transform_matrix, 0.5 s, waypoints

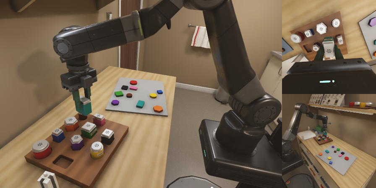R 668 97 166, 0 -1 -100, -38 -92 1, 33. Camera 384 537 497, 13 -86 -50, -98 -20 8
matrix: 0.923 -0.385 -0.001 0.668 -0.385 -0.923 -0.006 0.097 0.001 0.006 -1.000 0.166; gripper: 0.033

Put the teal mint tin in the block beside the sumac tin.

matrix: 0.985 -0.174 -0.002 0.664 -0.174 -0.985 -0.003 0.248 -0.002 0.003 -1.000 0.165; gripper: 0.022
